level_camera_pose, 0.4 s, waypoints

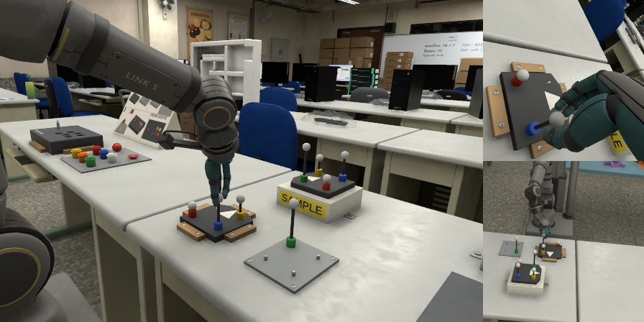R -40 241 592, -1 100 -2, 15 2 99, 27, tips 12 19 104, 18 58 105, 3 59 105. Base. Camera 326, 1 28 96, 100 -2 0
R490560398499600498515502599027t500500500i500500500m500500500 B500500500

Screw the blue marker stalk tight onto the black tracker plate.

R490560398500600500430500572027t500499500i500499500m500501500
